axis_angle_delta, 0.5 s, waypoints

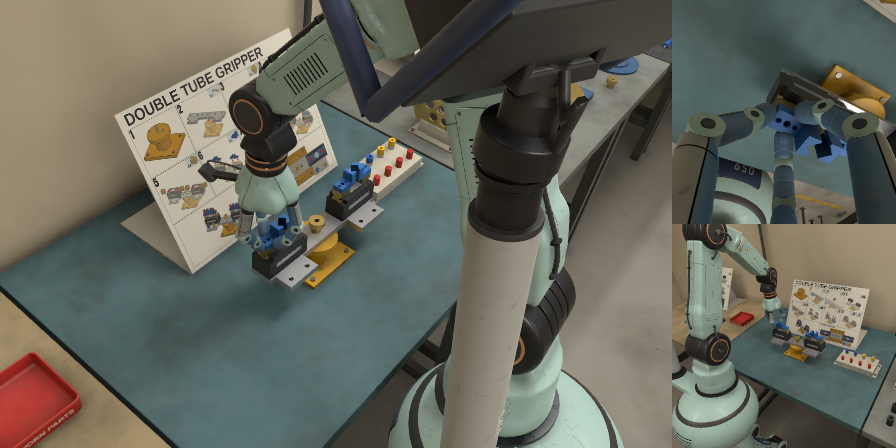R 362 6 144, -1 -2 -100, -7 -100 2, 19, tips 0 -16 146, 16 10 146, -15 8 146. Base. Camera -125 570 889, 39 -61 -69, -79 -60 8

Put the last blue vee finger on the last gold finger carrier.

position: 0.0 0.0 0.3; gripper: 2.3; thumb: 0.0 -0.3 0.0; index: 0.2 0.1 0.0; middle: -0.2 0.1 0.0
base: 0.0 0.0 0.0
